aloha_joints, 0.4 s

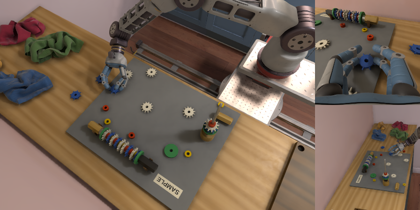R joints 67 68 66 70 75 -42, 763 -548 40, 82 40 -42, 44 -90 0, 24, tips 18 -20 147, 18 20 147, -18 23 148, -18 -29 148. Torso joints 418. Base. Camera 1074 -55 853, -37 -30 -88, -57 82 -4
[1.163, 1.191, 1.151, 1.223, 1.307, -0.736, 0.19, 0.018, -0.020, 0.147, 0.018, 0.020, 0.147, -0.018, 0.023, 0.148, -0.018, -0.029, 0.148, 0.418, 0.000, 0.000, 0.000]

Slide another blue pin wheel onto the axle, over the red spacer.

[1.161, 1.177, 1.161, 1.225, 1.304, -0.737, 0.13, 0.018, -0.017, 0.146, 0.018, 0.015, 0.145, -0.018, 0.016, 0.145, -0.018, -0.020, 0.145, 0.418, 0.000, 0.000, 0.000]
